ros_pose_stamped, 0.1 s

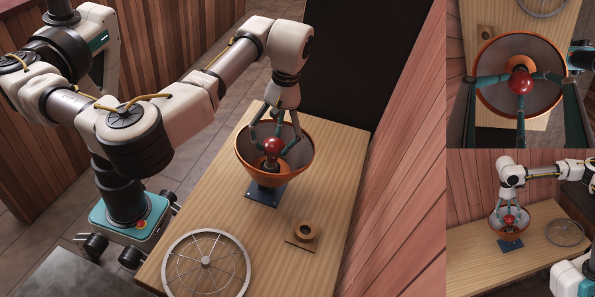R 575 2 182, -1 0 -100, -88 48 0, 52, tips 0 -32 198, 29 16 199, -27 16 199. Camera 665 -624 793, -25 66 -71, 94 35 0
pose: {position: {x: 0.5752, y: 0.0023, z: 0.1819}, orientation: {x: 0.510, y: -0.860, z: -0.001, w: 0.003}}
gripper: {position: 0.0519}
thumb: {thumb_x: 0.0000, thumb_y: -0.0321, thumb_z: 0.1985}
index: {index_x: 0.0288, index_y: 0.0164, index_z: 0.1990}
middle: {middle_x: -0.0274, middle_y: 0.0163, middle_z: 0.1993}

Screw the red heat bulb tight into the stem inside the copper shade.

pose: {position: {x: 0.5748, y: 0.0022, z: 0.1753}, orientation: {x: 0.510, y: -0.860, z: 0.000, w: 0.003}}
gripper: {position: 0.0374}
thumb: {thumb_x: 0.0000, thumb_y: -0.0167, thumb_z: 0.1948}
index: {index_x: 0.0085, index_y: 0.0035, index_z: 0.1931}
middle: {middle_x: -0.0074, middle_y: 0.0035, middle_z: 0.1933}
